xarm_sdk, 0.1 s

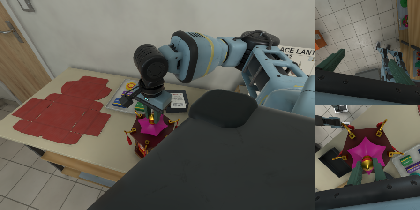R 357 -266 1006, 0 0 -100, 99 15 0, 26. L 279 402 1147, 0 0 -100, 0 -100 0, 110. Base. Head -45 46. Camera 123 -57 1395, 49 -49 -72, -71 -71 0
right.set_servo_cartesian([357.3, -266.5, 1006.2, 179.9, 0.2, 98.7])
right.set_gripper_position(204)
left.set_servo_cartesian([279.0, 402.4, 1147.1, -179.8, -0.3, 0.1])
left.set_gripper_position(850)
base.move(0.0, 0.0, 0.0)
head.move(-45.0, 46.3)

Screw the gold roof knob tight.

right.set_servo_cartesian([357.6, -265.5, 1004.2, 179.9, -0.6, 73.2])
right.set_gripper_position(0)
left.set_servo_cartesian([279.4, 402.7, 1147.0, -179.8, -0.3, 0.1])
